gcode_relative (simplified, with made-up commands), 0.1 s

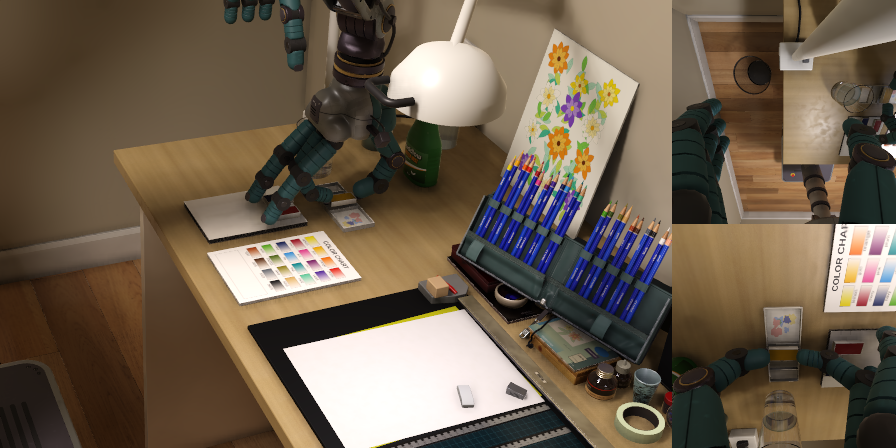R 790 -82 23, -3 1 -100, -100 0 3, 40, tips 0 -37 208, 37 153 215, 0 32 211, -37 153 215. L 782 247 205, 0 0 -100, 0 -100 0, 202, tips 0 120 232, 37 -117 234, 0 -117 234, -37 -117 234. Camera -16 -1586 1030, 40 75 -53, 90 -43 7

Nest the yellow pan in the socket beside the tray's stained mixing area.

T1 G91 G1 X0.4 Y0.2 Z-1.9 A0.0 B0.0 C0.0 S36.7
